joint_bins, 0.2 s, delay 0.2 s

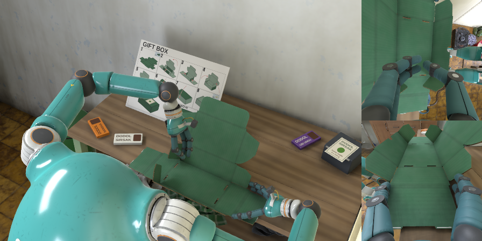R joints 36 61 -14 79 130 -80 -7, 468 -275 778, 1 93 -37, 100 1 5, 126, tips 0 -75 146, 12 74 147, -12 73 147. L joints 108 47 -73 96 108 -71 72, 463 -28 884, -18 -38 -91, -98 0 20, 2, tips 0 11 143, 12 -8 145, -12 -8 145. Torso joints 396. Base. Camera -532 -623 2032, 65 40 -65, 52 -85 0

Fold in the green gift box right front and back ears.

128 128 128 128 128 128 128 255 128 128 128 128 128 128 128 128 128 128 128 128 128 128 128 128 16 128 133 131 128 123 130 128 124 130 128 128 128 128
